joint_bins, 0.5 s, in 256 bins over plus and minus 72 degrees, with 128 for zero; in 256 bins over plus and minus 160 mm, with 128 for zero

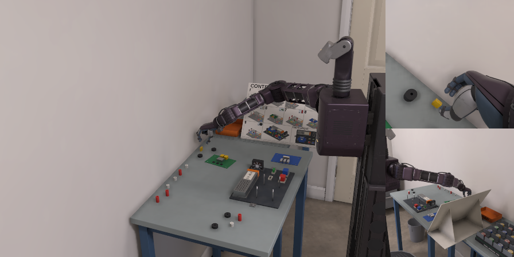R joints 77 53 -100 78 32 -39 76, 638 -334 61, 23 -6 -97, 94 -25 24, 26, tips 13 19 104, 20 57 105, 5 59 105, -8 34 55, -18 33 50. Torso joints 651. Base. Camera 268 1549 992, 20 -89 -41, -98 -20 -5

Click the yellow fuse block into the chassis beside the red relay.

128 128 128 128 128 128 128 51 128 131 128 128 128 128 128 124 128 128 128 128 128 128 128 128 128 128 128
